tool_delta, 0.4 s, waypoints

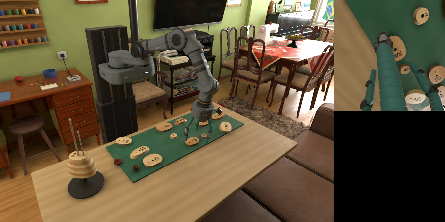R 146 661 903, -12 99 7, -80 -14 59, 101. Base. Camera 1526, 0 49 87, 100 1 0

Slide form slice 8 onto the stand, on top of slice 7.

R493493520502499501503 B500500500
